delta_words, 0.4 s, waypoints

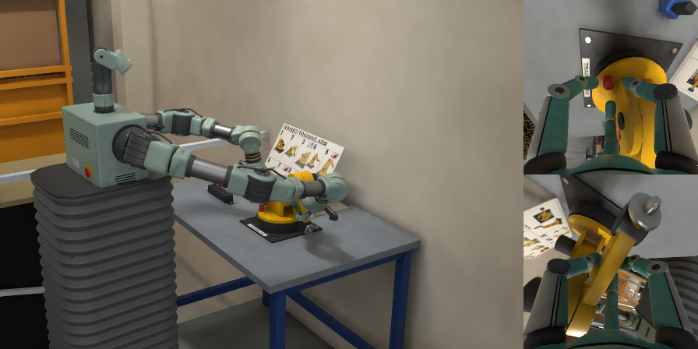R 138 917 2205, -43 60 67, -84 0 -54, 23, tips 0 -25 146, 13 11 143, -13 11 143. L 1 949 2388, 17 99 -1, 33 -5 94, 41, tips 0 29 147, 25 -14 147, -25 -15 147. Base. Camera 1059, 0 34 94, 100 -1 0

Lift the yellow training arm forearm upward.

R left 3 up 25 away 4 tipnear 5 tipright 3 close 22t500531483i481480486m518480486 L left 53 up 19 away 88 cw 5 tipright 3 open 1t500500500i501500500m500500500 B500500500
